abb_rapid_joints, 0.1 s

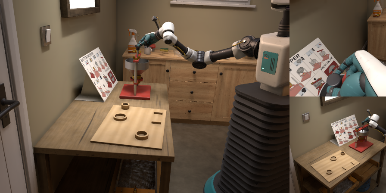R joints 36 59 95 11 -89 112, 516 -649 329, 73 -19 -65, -26 -97 0, 16, tips 19 25 124, 15 66 125, 7 45 62, -10 43 56, -22 42 51. Torso joints 261. Base. Camera 1233 802 595, -44 -82 -36, -89 46 5
MoveAbsJ [36.4,58.5,95.4,10.6,-89.1,112.0], vmax, fine, tool0;
g_MoveTo 15.5;
Set_thumb [19.4,25.0,124.1];
Set_index [15.5,66.5,125.2];
Set_middle [6.8,44.6,62.5];
Set_ring [-10.0,43.3,55.6];
Set_little [-21.7,42.0,51.0];
Set_torso [260.6];
Set_base [0.0,0.0,0.0];

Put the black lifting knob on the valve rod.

MoveAbsJ [34.6,58.4,94.8,11.3,-88.3,112.9], vmax, fine, tool0;
g_MoveTo 0.3;
Set_thumb [19.9,66.7,104.6];
Set_index [23.7,24.7,103.3];
Set_middle [6.9,44.7,62.4];
Set_ring [-10.1,43.6,55.4];
Set_little [-21.0,41.2,51.7];
